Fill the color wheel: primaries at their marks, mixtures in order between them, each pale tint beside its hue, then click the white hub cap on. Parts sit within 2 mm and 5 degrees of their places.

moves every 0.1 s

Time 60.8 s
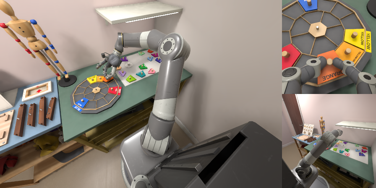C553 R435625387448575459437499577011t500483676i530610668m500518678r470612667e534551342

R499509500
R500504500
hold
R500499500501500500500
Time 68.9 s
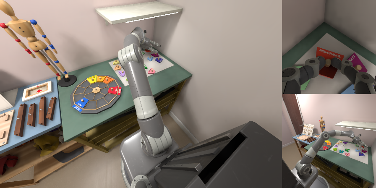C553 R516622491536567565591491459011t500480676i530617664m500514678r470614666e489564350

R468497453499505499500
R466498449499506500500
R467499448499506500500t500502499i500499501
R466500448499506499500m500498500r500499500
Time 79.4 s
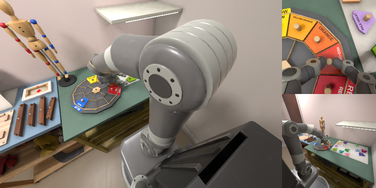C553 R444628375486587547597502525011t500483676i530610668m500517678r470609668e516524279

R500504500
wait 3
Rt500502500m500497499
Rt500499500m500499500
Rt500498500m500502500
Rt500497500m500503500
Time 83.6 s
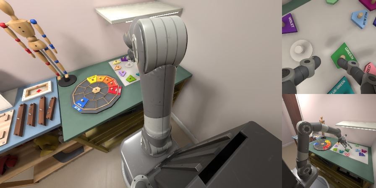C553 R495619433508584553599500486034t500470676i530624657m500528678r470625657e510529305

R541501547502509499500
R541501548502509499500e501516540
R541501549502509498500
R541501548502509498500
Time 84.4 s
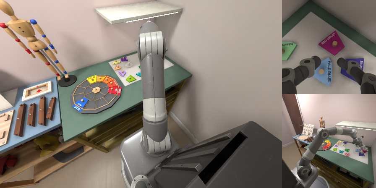C553 R531621475525582552591498460034t500470676i530624657m500528678r470625657e511548341

R521503526501505499500
R514505518501504499500
R509508513
R506509507
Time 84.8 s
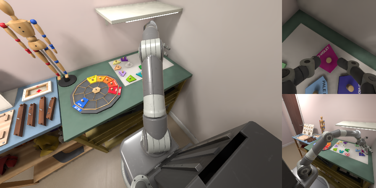C553 R538623484529582550589497455034t500470676i530624657m500528678r470625657e512558351

R503508503501501500500
R500505500
hold
hold
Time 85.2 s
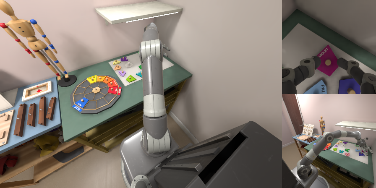C553 R539626485529581551589497454034t500470676i530624657m500528678r470625657e512559351

hold
R499505500t500504500m500495500
R499510501501500500500
R500511501t500504500m500495500
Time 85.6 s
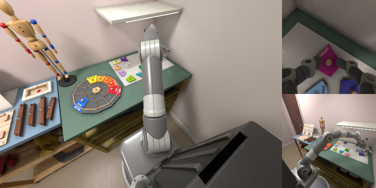C553 R538628485529581551589498454028t500473676i530624657m500524678r470625657e512559351

R500509500t500504500m500495500
R500507499t500504500m500495500
R500504500t500504500m500495500
R500502500t500504500m500494500
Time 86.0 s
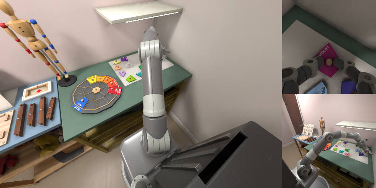C553 R538631485529581552589498454019t500477676i530624657m500519678r470625657e512559352

Rt500504500m500495500
R500502500t500504501m500494500
R500503500t500504500m500494499
Rt500501500m500498499e505500500
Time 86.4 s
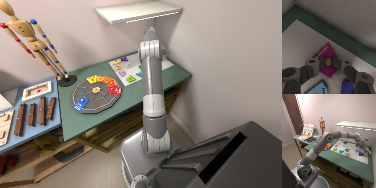C553 R538632485529580552589498454012t500480676i530624657m500515679r470625657e512559352

Rt500502498i500498502m500494497r500497503
Ri500495504r500495505
Rt500504499i500494505m500493498r500493506
R500500500i500495504m500494498r500492506
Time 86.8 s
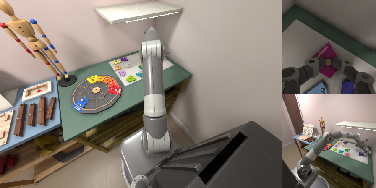C553 R538632485529581552589498454011t500480675i530619662m500514678r470619662e513559352

R500495500i500494505
R500489499500499500500i500494504r500494504
R499483495500497500500i500496503r500495504
R498481488500494500500
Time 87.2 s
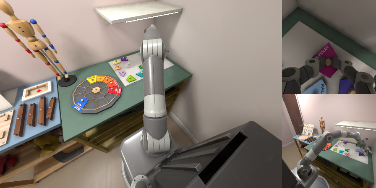C553 R538627483527581552590498457011t500480676i530613666m500514678r470612667e513557350

R497484479500489500500i500497502
R495488470500484500500i500498501
R492492462499478501500
R489495456499474501500i500499501
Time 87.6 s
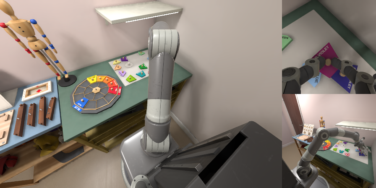C553 R535622469511581558599498484011t500480676i530611667m500514678r470611668e520543336

R489497456500474500500
R489499460500476500500
R489500462499476501500
R489499462499476501500i500500499
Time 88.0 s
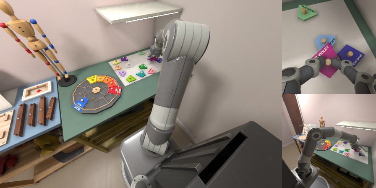C553 R530621451490580559598497521011t500480676i530611668m500514678r470610668e531534319

R488499462499476501500
R487499462499474501500
R485499461499472501500i500499501
R483499459499471501500
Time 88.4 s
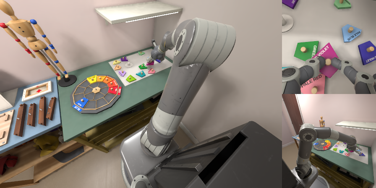C553 R524621436471581552585497553011t500480676i530611667m500514678r470610668e536530307

R481499458499469501500e511497486
R479499457499467501500
R478499457499467501500
R475499458498467501500
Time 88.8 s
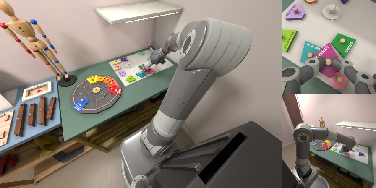C553 R513621414449581530546496589011t500480676i530609669m500514678r470610668e539529302

R474498459498466501500
R474498461499466501500
R472498462499466501500
R471498463498467500500e509505509
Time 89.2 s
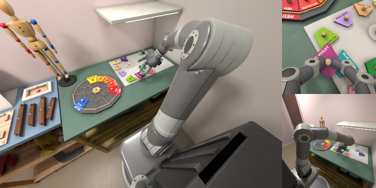C553 R501621395441581501496496600011t500480676i530609669m500514678r470610668e540529302

R470498465498467500500
R469498466499467501500
R466498467499467501500
R465498468498467500500
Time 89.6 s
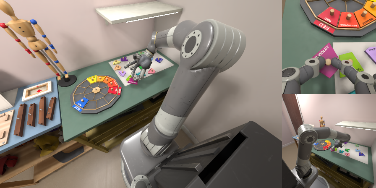C553 R486620379448581472449497586011t500480676i530609669m500514678r470610668e541531306

R464498469499467500500
R463498470499467500500
R461498471499467500500e499512530
R460499473499467500500
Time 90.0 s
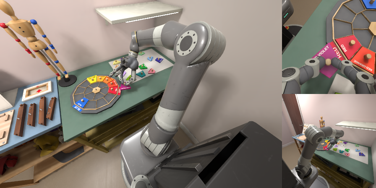C553 R472619367466581452417497555011t500480676i530609669m500514678r470610668e541535316

R459499473499467500500m500495499
R458499473500469500500
R461499476500471500500
R464500479499473501500
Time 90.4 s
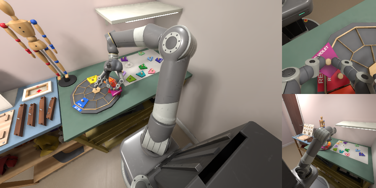C553 R455619355493581441400498509011t500480676i530609669m500514679r470610668e532541331

R470503483499479501500
R477506487500485500500
R484508492500489500500
R490511495500493501500
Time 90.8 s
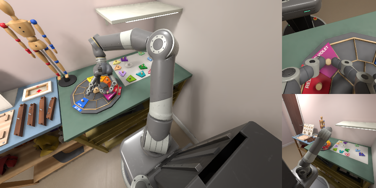C553 R444622348509580441402498481011t500480676i530609669m500514679r470610668e522546339

R495513497500496501500
R499511499
R499507500
hold
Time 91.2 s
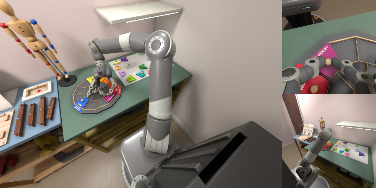C553 R443626348510580441402497479011t500480676i530609669m500514679r470610668e520548342

hold
R500501501501500500500
R499503501502500500500
R499505500
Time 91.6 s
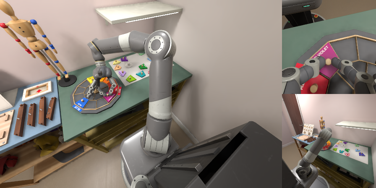C553 R443627348510581443402497479011t500480676i530609669m500514679r470610668e520548342

R500505500
R500504500
R500503500
R500502500
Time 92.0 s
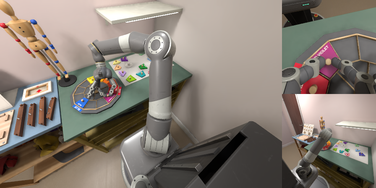C553 R443629348510581442402497479011t500480676i530609669m500514679r470610668e520548342

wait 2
R500501500t500502499m500497499
Rt500501500m500499500
Rt500498500m500502500
Rt500497500m500503500
R500499500t500495500m500504500
R500496500t500491500i500504497m500509499r500504497e501502501
R500492500t500489500i500510493m500511499r500509493e501501500
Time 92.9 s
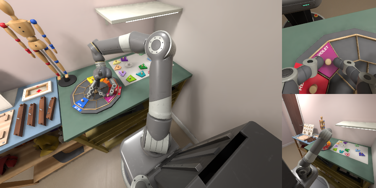C553 R443628348510581443402497479023t500475676i530611668m500521679r470612667e520548342

R501489501t500494500i500512491r500511492
R502485502500503500500i500510492m500505500r500509492
R505483503500506499500i500507494r500506495
R509485507500511499500r500504497
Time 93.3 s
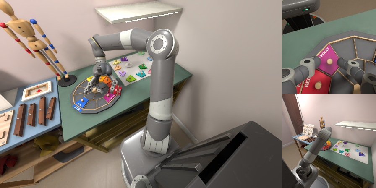C553 R445621349507581442401498486034t500470676i530623659m500528678r470623658e522546339

R513489512500517500500
R517494517500522500500
R519497520499526500500
R520499524499530500500r500501499
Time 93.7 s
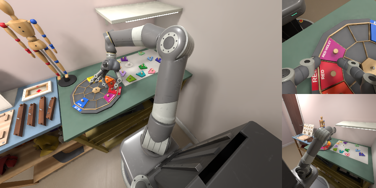C553 R450619356489581443401498516034t500470676i530624658m500528678r470623659e530541332

R520500527500532500500r500502498
R519500528500533500500
R517501530500533500500e512489477
R515501532501533500500e508490479
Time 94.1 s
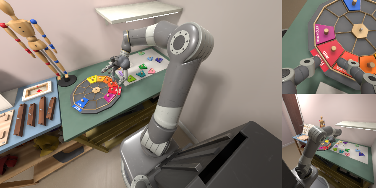C553 R459619371460581457426499567034t500470676i530624657m500528678r470623659e537536321

R513501533500533500500
R511501535500533500500r500503497
R510501537501533500500
R508500538501533500500
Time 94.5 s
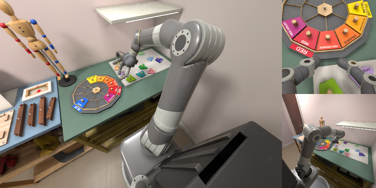C553 R463620385446581478462499593034t500470676i530624657m500528678r470623659e537533314

R505500540501533500500
R503501542501532500500
R501501544501533500500
R499501545501533500500
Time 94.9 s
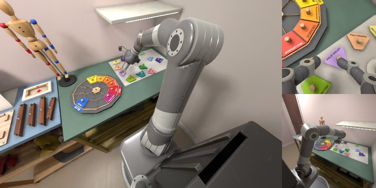C553 R465620405442581507512500599034t500470676i530624657m500528678r470622659e533531311

R497500547501533500500
R495500547501532500500
R493500547502530500500
R492500544502527500500
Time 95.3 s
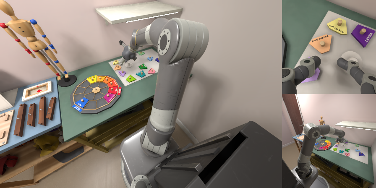C553 R464620427452581533557500582034t500470676i530624657m500528678r470622659e527532315

R491500541501525500500
R490500540501524500500
R489501540502523499500
R489501540502523499500
